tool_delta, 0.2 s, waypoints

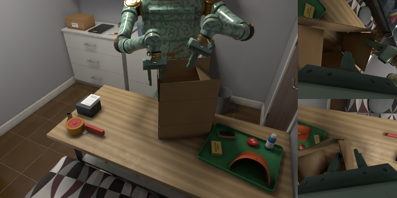R 21 564 893, 5 97 -25, -100 5 2, 41. L 188 499 942, -42 89 -16, -91 -42 4, 0. Base. Camera 919, -1 60 80, 100 2 0

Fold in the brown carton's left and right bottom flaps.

R500501501499500500500 L499502500499499500501 B500500500
